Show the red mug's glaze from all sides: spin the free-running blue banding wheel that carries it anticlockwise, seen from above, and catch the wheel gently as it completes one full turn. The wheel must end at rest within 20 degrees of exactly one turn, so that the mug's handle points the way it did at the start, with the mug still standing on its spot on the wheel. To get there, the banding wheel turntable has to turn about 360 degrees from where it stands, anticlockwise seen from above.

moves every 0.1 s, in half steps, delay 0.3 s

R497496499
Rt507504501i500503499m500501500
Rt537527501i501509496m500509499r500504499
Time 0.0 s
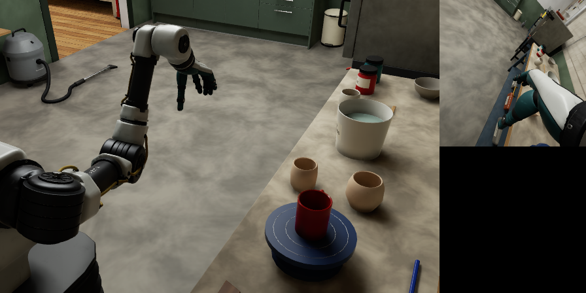C532 R482635527500600500546500589096t515488623i521606624m504606625r487607622l472604602e442649469

Rt558557487i503525486m500522495r499513495l497504497
Rt551582467i505530479m500539482r497528485l494509493
Rt511588453i505530475m500535479r496531480l490516486
Rt486562464i503516485m501522484r496522484l491516485
Ri501505495m501507493r498509492l494508492
Rt487510496i501502498m500499501
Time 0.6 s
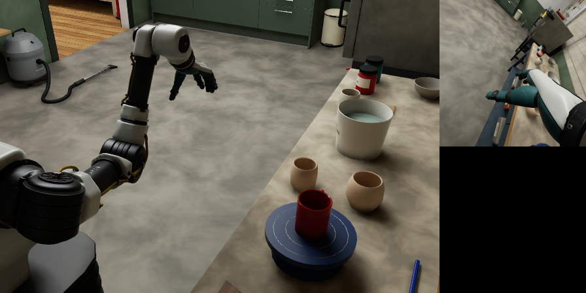C532 R482635527500600500546500589065t580555603i525631610m504638615r486628612l468608600e442649469

Rt493498505i501492508m500473518r500488509l499499500
Rt491490513i502481515m500417515r503439520l502475513
Rt484483516i502472519m501395474r506402492l511434504
Rt478482512m501422445r507413450l517423471
Rt481488506i500488506r503457439l512449450
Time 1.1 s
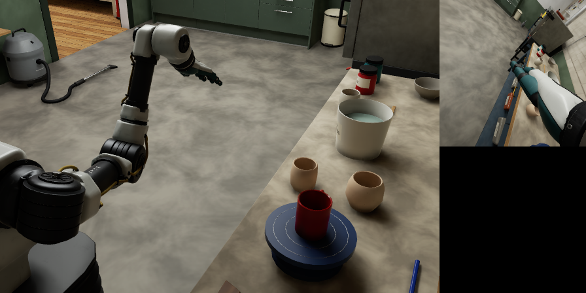C532 R482635527500600500546500589022t557600580i527637604m504635616r483635607l461616593e442649469

Rt491492503i500495502
Rt498498500m500500493
Rt500498500m500501494r500500498l501501496
R502500490502504499500
R510504477504512498500l500500498
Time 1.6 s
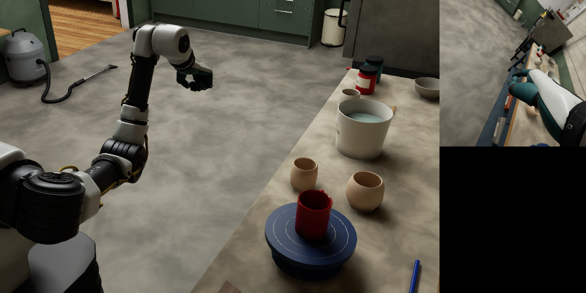C532 R482635527500600500546500589000t533580595i529611621m505540570r490538561l478537559e442649469

R522512459505520497500l500500499
R532518445507528496500
R539524437509534495500
R542526438509536495500
R541528440509534495500
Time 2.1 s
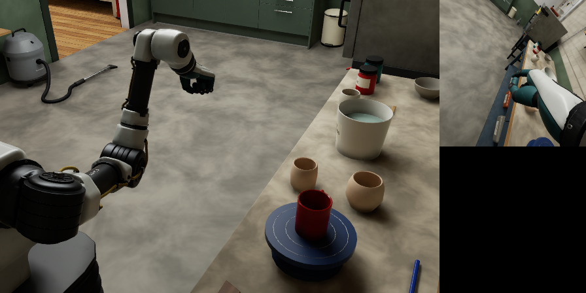C532 R485636522501600502553498585000t533578595i529610621m505541564r490538559l478537555e442653468

R541530440509534495500
R540532443507534496500
R543532444507534496500
R542534447509534495500
R540534448509536495500
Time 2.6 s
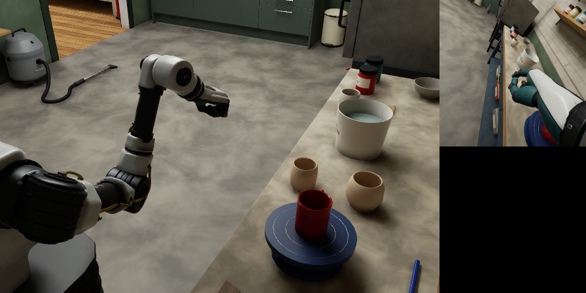C532 R497645506507599510577488563000t533578595i529610621m505541564r490538559l478537555e444666460

R540536450509536495500
R540536455509534495500
R541538456509534495500
R540538459509534495500
R536538461509536495500
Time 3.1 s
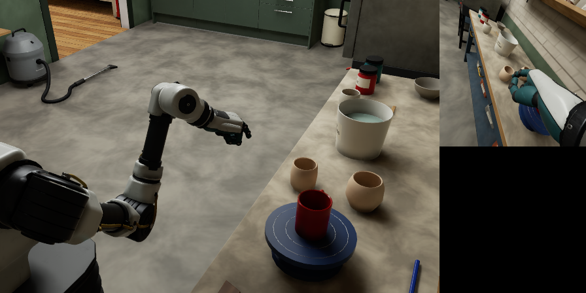C532 R510656491515598516593481530000t533578595i529610621m505541564r490538559l478537555e449681446

R533538467509534495500
R531538473509534495500
R529538474509536495500
R527536479509534495500
R525538483509534495500
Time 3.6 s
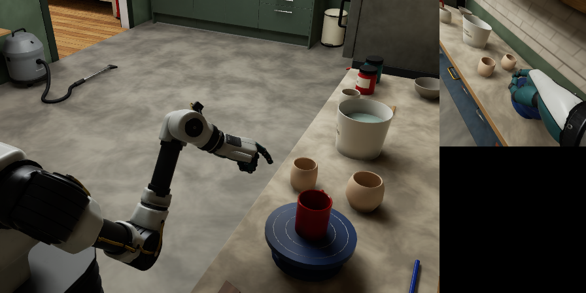C532 R521667481524595518597476497000t533578595i529610621m505541564r490538559l478537555e453689434

R521536489509534495500
R519534493509534495500
R513528495507530496500
R506520499505524497500
R501510502504514498500
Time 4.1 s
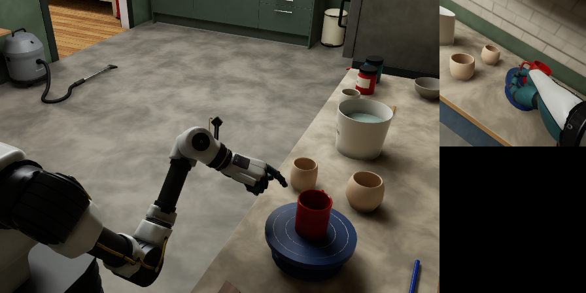C532 R529678476533593517590474464000t533578595i529610621m505541564r490538559l478537555e453692429

R498502501502506499500
hold
hold
hold
hold
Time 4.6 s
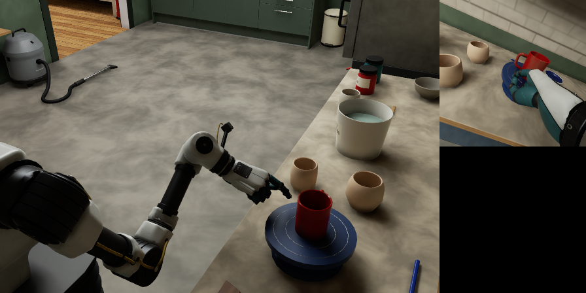C532 R531682476537592515583474450000t533578595i529610621m505541564r490538559l478537555e453692429

R497494499
R496492500
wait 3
R499498498
R499502498
R499506498
R501508497
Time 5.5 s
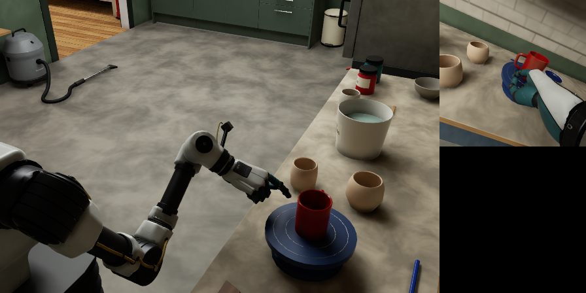C532 R531682476537592515583474450000t533578595i529610621m505541564r490538559l478537555e453691430

R501506497
R501506497
R501506497
R501508497
R499508498
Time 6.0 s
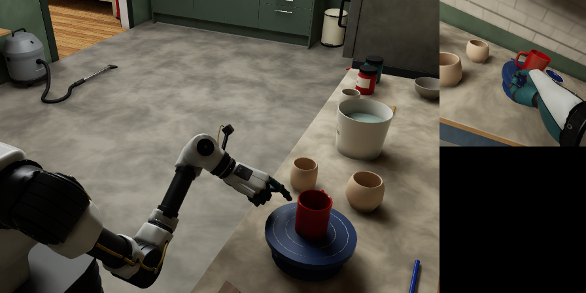C532 R532684476537592515583474450000t533578595i529610621m505541564r490538559l478537555e453692428

R499506498
R499506498
R499506498
R497506499
R497506499
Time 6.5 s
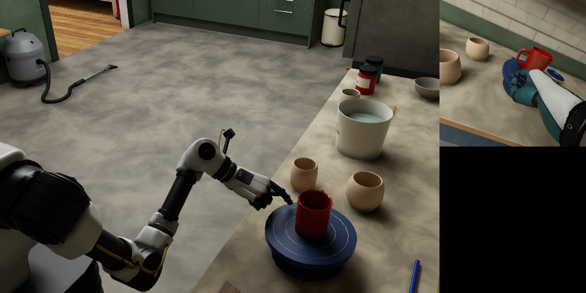C532 R532687475537592515583474450000t533578595i529610621m505541564r490538559l478537555e453693427

R497508499
R497508499
R497494499
Ri498497501
hold
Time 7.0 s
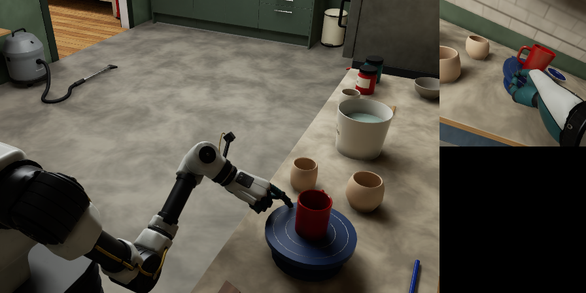C532 R532689475538591515583474450000t533578595i530611621m505541564r490538559l478537555e453694425

hold
hold
hold
R489500497i499499501
R482502491
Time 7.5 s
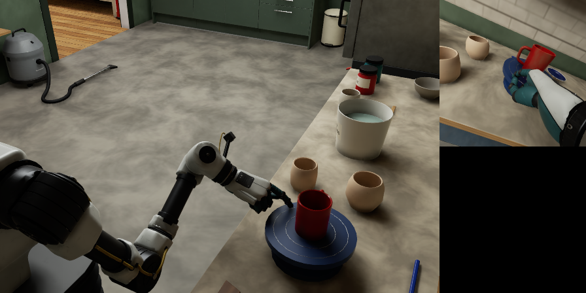C532 R533689475538591515583474450000t533578595i529610621m505541564r490538559l478537555e453693426

R468502483
R458502472499502503500
R450502456
R450500443499502503500
R455490431499504503500i498497501
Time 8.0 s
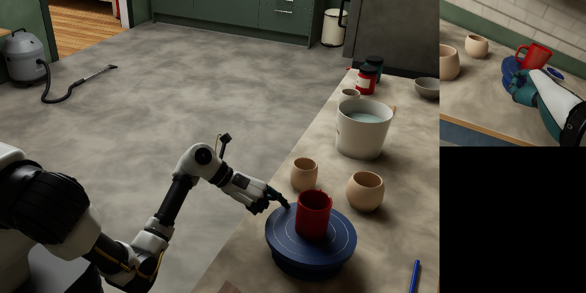C532 R529689473538591515583474450000t533578595i530611621m505541564r490538559l478537555e450695424

R464482431499504503500i498497501
R480484456i499497501
R492490484i501500500
hold
Ri501501499
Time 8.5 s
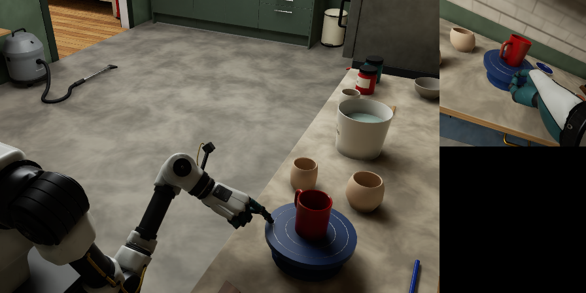C532 R518688458537592513582475448000t533578595i528609622m505541564r490538559l478537555e441700415

hold
hold
Ri500501500
hold
R497496499
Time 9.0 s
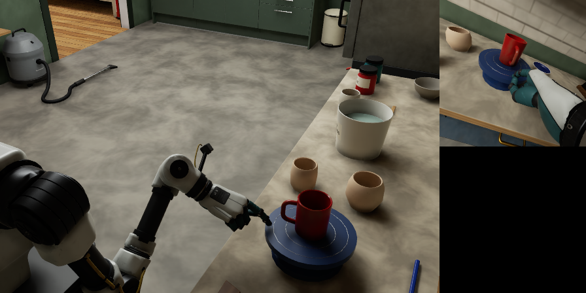C532 R517687456537592513582475448000t533578595i529609621m505541564r490538559l478537555e441700414

hold
hold
hold
hold
hold
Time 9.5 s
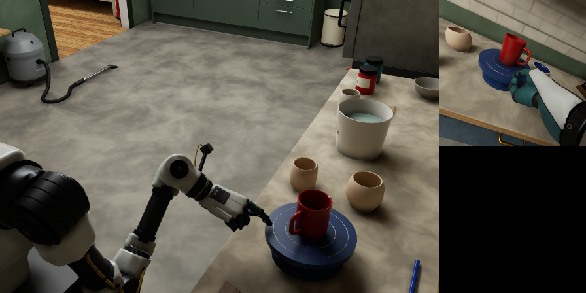C532 R517687456537592513582475448000t533578595i529610621m505541564r490538559l478537555e441700414

hold
hold
hold
hold
hold
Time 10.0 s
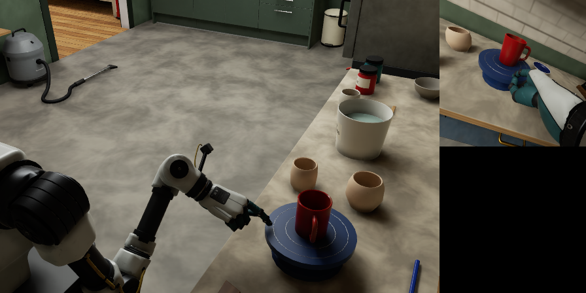C532 R517687456537592513582475448000t533578595i529610621m505541564r490538559l478537555e441700414

hold
hold
hold
hold
hold
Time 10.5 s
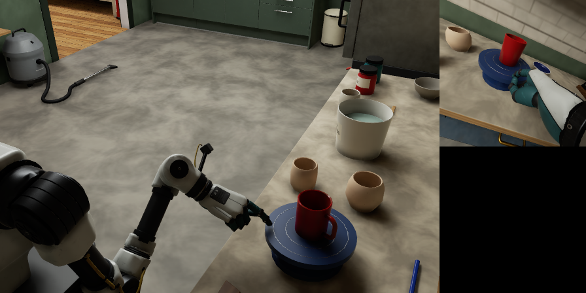C532 R517687456537592513582475448000t533578595i529610621m505541564r490538559l478537555e441700414

hold
hold
hold
hold
hold
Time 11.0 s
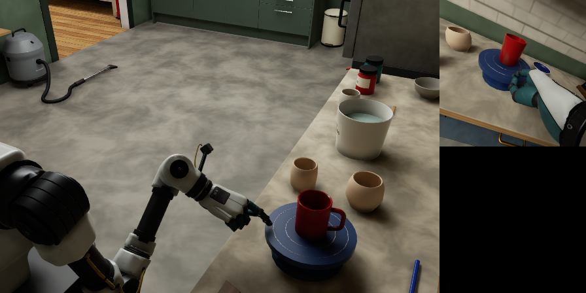C532 R517687456537592513582475448000t533578595i529610621m505541564r490538559l478537555e441700414

hold
hold
hold
R497498499
R497506495
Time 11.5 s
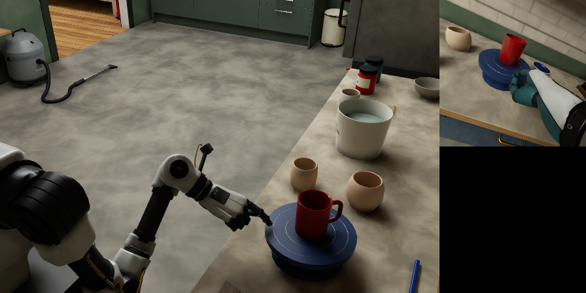C532 R517687456537592513582475448000t533578595i529610621m505541564r490538559l478537555e441700414

R498514488
R500510482
R497504481498500501500
R498502488i500498501
hold
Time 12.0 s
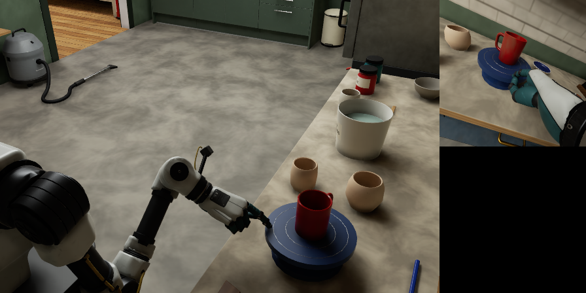C532 R517689455537592513582475448000t533578595i529611621m505541564r490538559l478537555e441701412

hold
Ri499497501
R497500499i499497501
R497502495i499497501
R499502489i499497501
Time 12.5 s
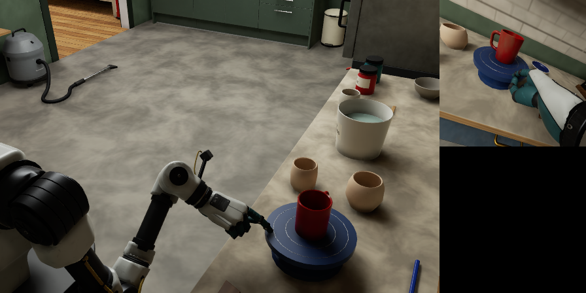C532 R517689452537592512582474448000t533578595i529611621m505541564r490538559l478537555e442701409

R499502485
R500500482499502503500i499496501
R501500484i498496502
R500502487
Ri498496502
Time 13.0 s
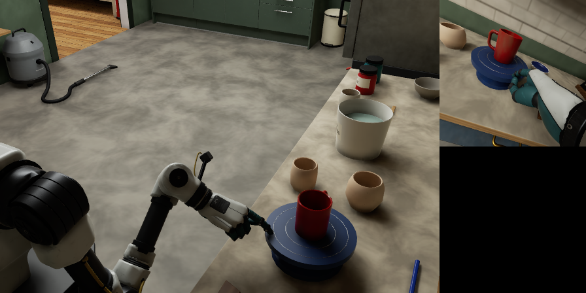C532 R517689450537592512582474448000t533578595i530611621m505541564r490538559l478537555e442702407

Ri498495502
hold
Ri498494502
R498500501i498493502
R498498501
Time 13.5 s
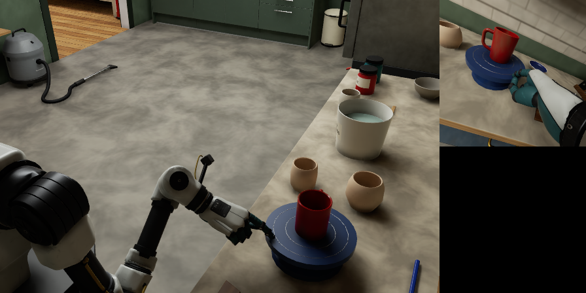C532 R518689447537592512581474448000t533578595i529612621m505541564r490538559l478537555e444702404

R497496499
R497496499i498494502
R497494499
R497490499
R497484499
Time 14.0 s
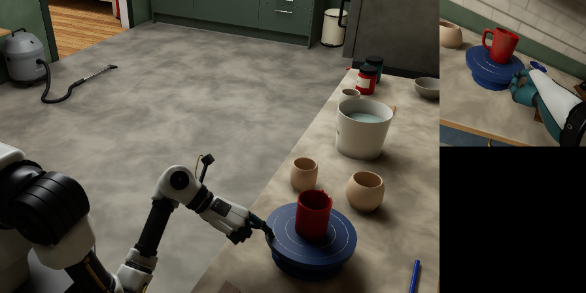C532 R518689447537592511581474448000t533578595i529609621m505541564r490538559l478537555e444702404

R494468497502502499500
R488450490501502497500i501503499
R477440478502502495500i501505499
R467438463500504491500
R460442453501508488500
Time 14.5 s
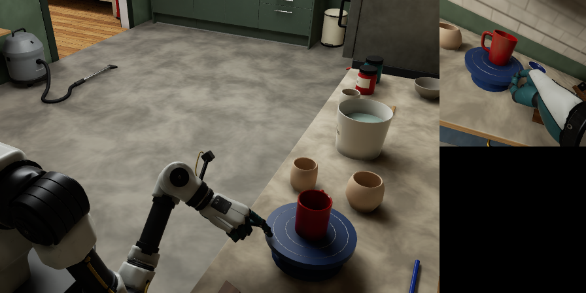C532 R517686446537592512581474447000t533578595i527604623m505541564r490538559l478537555e446701406

R458450450501508488500
R463462454502506490500
R472474463501504493500
R483486480500504496500
hold
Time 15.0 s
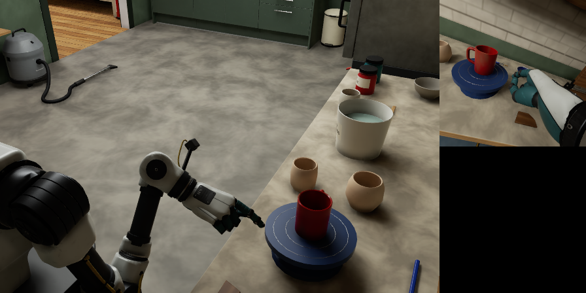C532 R509670435545588511576468443000t533578595i528610622m505541564r490538559l478537555e440701410

hold
hold
hold
hold
R498498501
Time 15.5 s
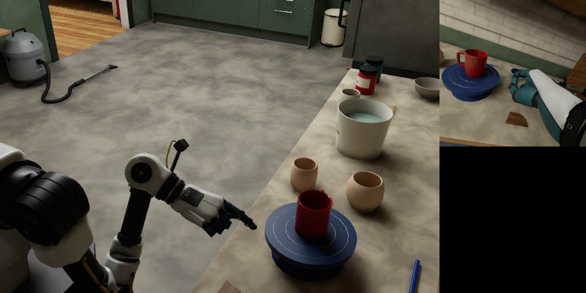C532 R506668432548587510574466441000t533578595i528610622m505541564r490538559l478537555e438702410

hold
hold
hold
hold
hold
